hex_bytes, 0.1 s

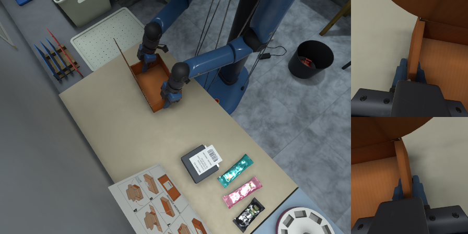R -212 833 564, -38 91 -20, -48 -1 87, 15. L -93 834 356, -37 90 -22, -48 2 88, 14. Base. Camera 1617, -5 94 33, 100 5 0

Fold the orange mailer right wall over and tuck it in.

8008008007FB7FA809DE78008008007FB809806E0D800800800
